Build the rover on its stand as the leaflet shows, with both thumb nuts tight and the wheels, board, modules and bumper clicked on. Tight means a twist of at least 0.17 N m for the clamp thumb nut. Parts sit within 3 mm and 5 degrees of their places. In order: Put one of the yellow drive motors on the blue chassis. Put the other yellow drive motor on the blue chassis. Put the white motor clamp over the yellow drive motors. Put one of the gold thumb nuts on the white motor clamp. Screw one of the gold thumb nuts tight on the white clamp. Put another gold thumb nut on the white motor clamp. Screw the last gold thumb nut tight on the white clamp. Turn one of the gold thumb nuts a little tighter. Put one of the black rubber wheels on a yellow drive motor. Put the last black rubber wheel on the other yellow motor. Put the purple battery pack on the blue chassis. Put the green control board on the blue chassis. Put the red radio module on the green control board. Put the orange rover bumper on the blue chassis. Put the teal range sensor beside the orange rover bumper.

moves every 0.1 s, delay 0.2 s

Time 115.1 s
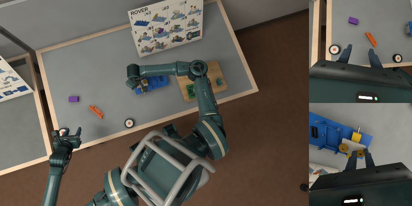C580 R476782328500600500422500438023e551727328 L399761262496579562600500508050e399709153

R500500500501557500500
R500500500501557500500
R500500500501557500500
R500500500500556500500
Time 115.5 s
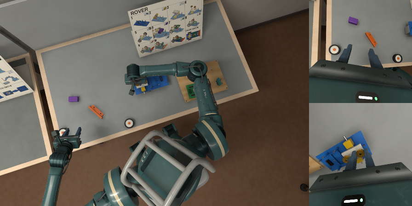C580 R476782328500600500400500506023e551728328 L399761262496579562600500508050e399709153

R499500500500556500500
R499500500500557499500
R499500500501557499500
R500500500501557500500
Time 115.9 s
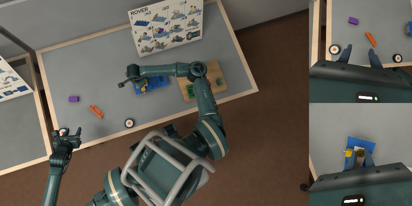C580 R476782328501600500437500578023e551730328 L399761262496579562600500508050e399709153

R499499500501557500500
R499499500501557500500
R499499501501556500500
R499499501501556500500
